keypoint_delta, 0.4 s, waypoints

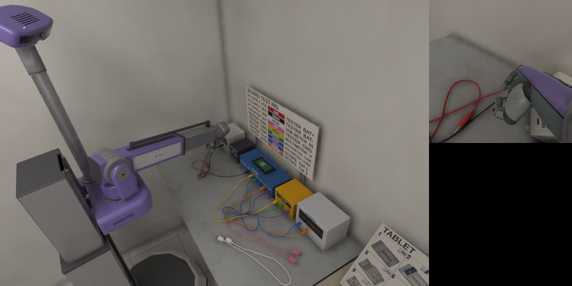R -157 1028 1390, -23 96 -18, -44 6 90, 4, tips 17 31 104, 18 64 105, 6 36 86, -8 31 78, -18 32 70. Base. Camera 1098, -7 57 82, 99 12 0

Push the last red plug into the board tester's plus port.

R472497482550505496522504481t500500499i500501500m500499500r500500499l500500500 B500500500
